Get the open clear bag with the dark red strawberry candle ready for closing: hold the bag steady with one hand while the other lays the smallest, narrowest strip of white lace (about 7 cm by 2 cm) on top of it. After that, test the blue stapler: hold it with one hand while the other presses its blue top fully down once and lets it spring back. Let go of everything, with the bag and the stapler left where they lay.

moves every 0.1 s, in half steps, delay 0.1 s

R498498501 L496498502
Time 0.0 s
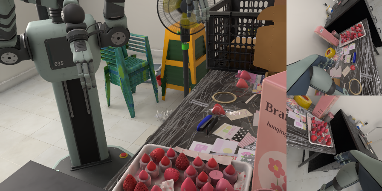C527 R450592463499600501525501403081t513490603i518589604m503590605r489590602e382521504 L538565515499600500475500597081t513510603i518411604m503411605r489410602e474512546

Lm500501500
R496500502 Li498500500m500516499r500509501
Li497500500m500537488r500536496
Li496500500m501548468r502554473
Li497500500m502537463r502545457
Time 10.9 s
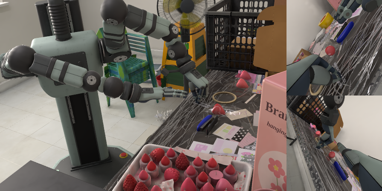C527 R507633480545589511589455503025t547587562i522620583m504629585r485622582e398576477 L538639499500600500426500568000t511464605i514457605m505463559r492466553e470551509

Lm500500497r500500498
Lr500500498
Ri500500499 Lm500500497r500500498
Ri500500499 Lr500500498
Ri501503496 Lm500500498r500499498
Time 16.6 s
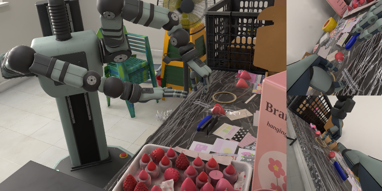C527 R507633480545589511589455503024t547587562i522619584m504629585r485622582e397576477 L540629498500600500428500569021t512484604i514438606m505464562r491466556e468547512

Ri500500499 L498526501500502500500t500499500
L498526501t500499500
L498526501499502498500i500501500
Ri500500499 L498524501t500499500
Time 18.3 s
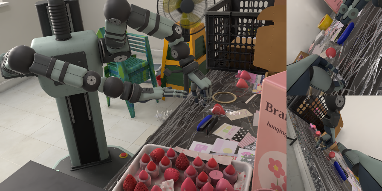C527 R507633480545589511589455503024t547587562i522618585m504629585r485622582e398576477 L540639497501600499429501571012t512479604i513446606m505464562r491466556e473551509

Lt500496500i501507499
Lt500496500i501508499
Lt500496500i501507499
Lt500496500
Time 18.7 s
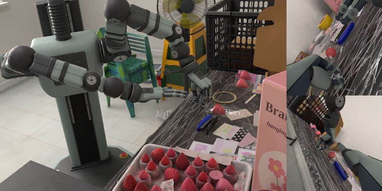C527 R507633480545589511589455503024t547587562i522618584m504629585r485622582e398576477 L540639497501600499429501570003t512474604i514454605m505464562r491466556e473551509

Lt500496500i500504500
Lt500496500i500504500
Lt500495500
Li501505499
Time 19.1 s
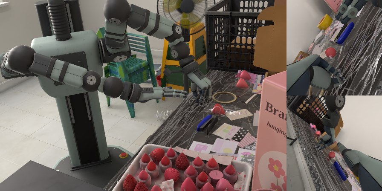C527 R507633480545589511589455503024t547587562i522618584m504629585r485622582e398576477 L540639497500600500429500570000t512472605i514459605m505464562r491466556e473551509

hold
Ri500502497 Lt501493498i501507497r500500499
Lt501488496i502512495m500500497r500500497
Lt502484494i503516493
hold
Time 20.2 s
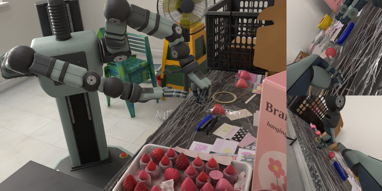C527 R507633480545589511589455503024t547587562i522618584m504629585r485622582e398576477 L540639497500600500429500571000t512472605i515460604m505463556r491466550e473551509

Lm500500498r500499498
Lm500499498r500499498
hold
Lr500499499
Lr500499499
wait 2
L499498503
L499488503
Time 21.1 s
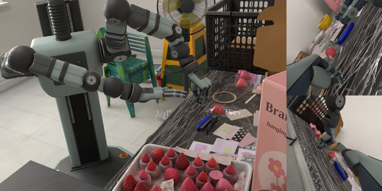C527 R507633480545589511589455503024t547587562i522618584m504629585r485622582e398576477 L540639497500600500429501571000t512472605i514460604m505462553r491464547e473551509

L500476500500500500500
L499466498
L503458496e487492506
L506452495
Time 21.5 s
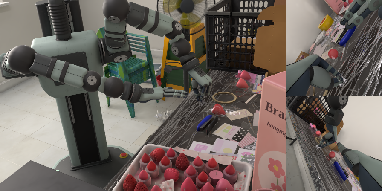C527 R507633480545589511589455503024t547587562i522619584m504629585r485622582e397576477 L540635497500600500429500571000t512472605i514460604m505462553r491464547e471549511

Ri500500499 L510448493
L510448493
L507466496
Ri500503496
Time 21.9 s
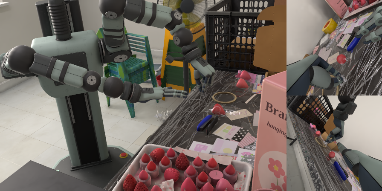C527 R507633480545589511589455503023t547587562i522617585m504629585r485622582e397576477 L543625495500600500429500570000t512472605i514460604m505462553r491464547e468546513

L498498501
hold
hold
hold
hold
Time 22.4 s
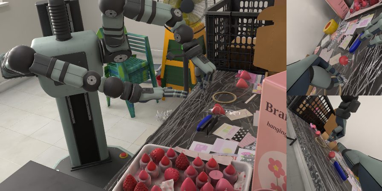C527 R507633480545589511589455503024t547587562i522618585m504629585r485622582e397576477 L543623495500600500429500570000t512472605i514460604m505462553r491464547e468546514

L496500500
hold
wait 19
Ri500500499
hold
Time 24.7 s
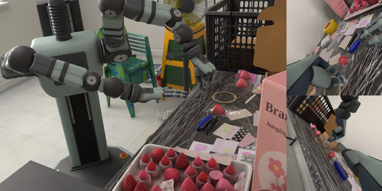C527 R507633480545589511589455503024t547587562i522618584m504629585r485622582e397576477 L543623495500600500429500570000t512472605i514460604m505462553r491464547e468546514

hold
Ri501503496
hold
hold
Ri500503496
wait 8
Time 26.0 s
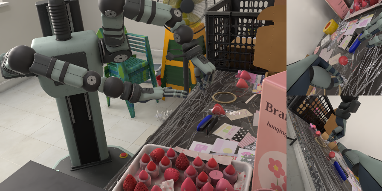C527 R507633480545589511589455503024t547587562i522618584m504629585r485622582e397576477 L543623495500600500429500570000t512472605i514460604m505462553r491464547e468546514

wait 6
R512508501 L505496493500516500500
R526518503 L514496482500532500500
R533526504 L518498478500538500500
R532524502 L515498477500538500500
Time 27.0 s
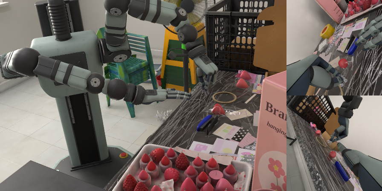C527 R512636480544589511589455503024t547587562i522619584m504629585r485622582e402580478 L545623492500600500443500582000t512472605i514460604m505462553r491464547e476545516

R528522502 L513496476499538498500
R529522504 L514496478499540498500
R529522504i500500499 L514498478500538500500
R529520504e526544512 L516498479500538500500
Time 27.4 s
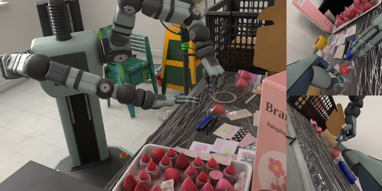C527 R518641480545589511589455503024t547587562i522619584m504629585r485622582e407585480 L548623487500600500466500594000t512472605i514460604m505462553r491464547e484545519

R521518501e518548505 L515498477500538500500
R511516499i500503496e509544500 L514498478500538500500
R503514501e504532500 L514498478500538500500e562520526
R499510503 L514496478500538500500e564520535
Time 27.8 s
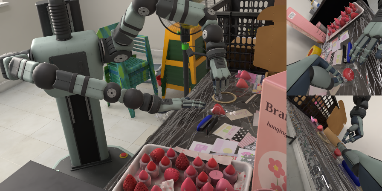C527 R522645480545589511589455503023t547587562i522617585m504629585r485622582e411595481 L552623481500600500497500600000t512472605i514460604m505462553r491464547e499550524

R496510502 L514496478500538500500e565526537
R496510502 L515498477500538500500e568538534
R498512501 L515498477500538500500e569548533
R498512501 L514500478500538500500e570562530
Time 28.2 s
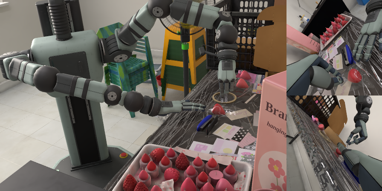C527 R522648480545589511589455503024t547587562i522618585m504629585r485622582e411597481 L556622476500600501525499597000t512472605i514460604m505462553r491464547e513556531

R498510501 L512498479497536499500e567572527
R498508501 L512498479497532499500e563586520
R496504502e500516500 L510496488499522498500e546570511
hold
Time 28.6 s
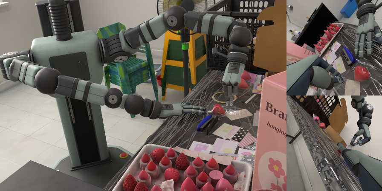C527 R522650480545589511589455503024t547587562i522618585m504629585r485622582e411598482 L559622471500600500546500589000t512472605i514460604m505462553r491464547e523568535

hold
hold
hold
hold
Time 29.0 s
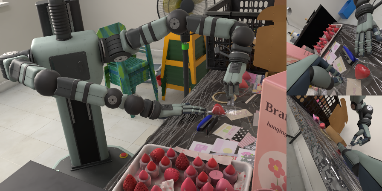C527 R522650480545589511589455503024t547587562i522618584m504629585r485622582e411599481 L559622471500600500547500588000t512472605i514460605m505462553r491464547e525572536

Ri501502497
hold
hold
hold
L495498503
hold
hold
hold
hold
hold
hold
hold
hold
hold
hold
hold
hold
hold
hold
hold
Ri500502497
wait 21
Ri500500499
hold
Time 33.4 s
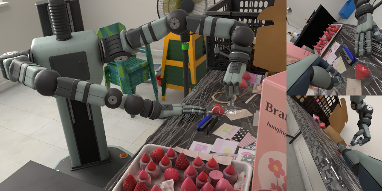C527 R522650480545589511589455503024t547587562i522619584m504629585r485622582e411599481 L559622471500600500547500588000t512472605i514460605m505462553r491464547e525571536

R499500503 L495510503
R502504504i500503496e504524505 L495528503e502506495
Re504528505 L496538502e502514490
R500500500 L496536502
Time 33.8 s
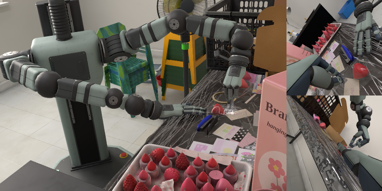C527 R523651481545589511589455504023t547587562i522617586m504629585r485622582e411601481 L559626471500600500547500588000t512472605i514460605m505462553r491464547e525571535

L496528502
L495522503500500500500
R496498502 L495516504
hold
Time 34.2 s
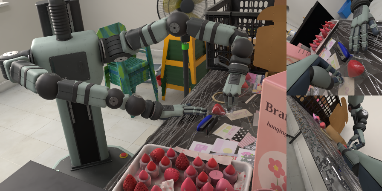C527 R523651480545589511589455503024t547587562i522618585m504629585r485622582e411602481 L559633471500600500547500588000t512472605i514460605m505462553r491464547e525573533

hold
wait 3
R496498502 L496496502
hold
R496496502
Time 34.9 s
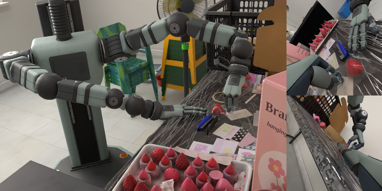C527 R523651480545589511589455503024t547587562i522618585m504629585r485622582e411602481 L559633471500600500547500588000t512472605i514460605m505462553r491464547e525573533

hold
hold
hold
Lt501489496i501508496m500500501r500501502
Lt500501499i499492501m500500505r500501504
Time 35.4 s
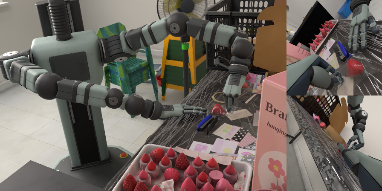C527 R523651480545589511589455503024t547587562i522618584m504629585r485622582e411602481 L559633471500600500547500588000t512471605i514460605m505462553r491464547e525573533

Lt500511500i498480501m500502507r500502508
Lt500514500i498477500m500501507
Li499483500m500500505
Lt500506500m500500502
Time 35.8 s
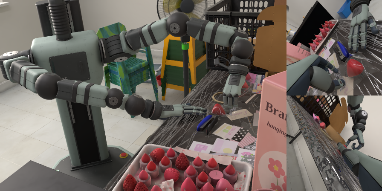C527 R523651480545589511589455503024t547587562i522618584m504629585r485622582e411602481 L559633471500600500547500588016t512481604i513441605m506464560r492466554e525573533

Li500498500m500500502r500500501
Lm500500501
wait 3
Ri500500499
L496496502
L496494502
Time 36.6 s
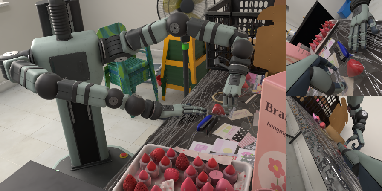C527 R523651480545589511589455503024t547587562i522618584m504629585r485622582e411602481 L559633471500600500547500588022t512484604i513437605m506464563r491466555e525573533

Ri501503496 L495488503
L495480503
L495468503
Ri500503496 L496458502
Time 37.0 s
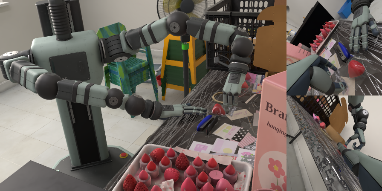C527 R523651480545589511589455503023t547587562i522618585m504629585r485622582e411602481 L559630471500600500547500588022t512484604i513437605m506464563r491466555e525573533

L496444502
L496438502
L495456504
L495482504
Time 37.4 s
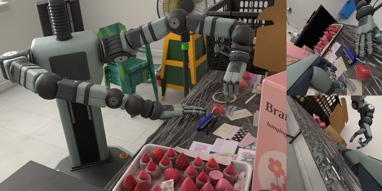C527 R523651480545589511589455503024t547587562i522618585m504629585r485622582e411602481 L559620471500600500547500588022t512484604i513437605m506464563r491466555e525571536

hold
hold
hold
hold
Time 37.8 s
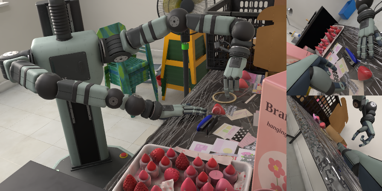C527 R523651480545589511589455503024t547587562i522618584m504629585r485622582e411602481 L559617471500600500547500588022t512484604i513437605m506464563r491466555e526571537

hold
L496500500
hold
L495500503
hold
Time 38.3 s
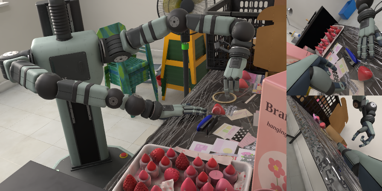C527 R523651480545589511589455503024t547587562i522618584m504629585r485622582e411602481 L559618471500600500547500588022t512484604i513437605m506464563r491466555e526571537

hold
Li500499500
Lt500505501i501493501m499500508
Lt500514501i503484501m498490526
Lt500522500i505481501m499466540
Lt501521498i505483499m500455534
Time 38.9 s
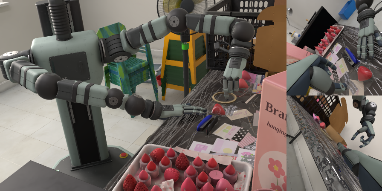C527 R523651480545589511589455503024t547587562i522619584m504629585r485622582e411602481 L559618471500600500547500588030t512489605i513430606m505463572r491466555e525571537

Ri500500499 Li505489498m501457518
Li503494498m502474503
Lt500503499m501487499
Ri500503496
